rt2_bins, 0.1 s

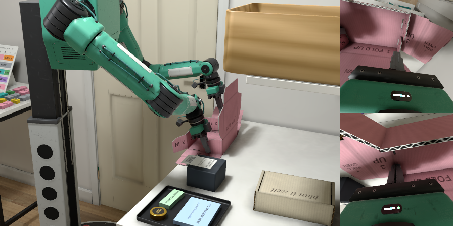R 524 74 18, 39 -12 -91, 29 96 0, 3. L 574 283 125, 31 -6 -95, 31 95 4, 0. Base. Camera 546 -1505 749, -11 93 -34, 99 12 1

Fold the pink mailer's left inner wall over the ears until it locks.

0 128 128 128 128 128 128 253 134 146 128 130 124 128 254 128 128 128
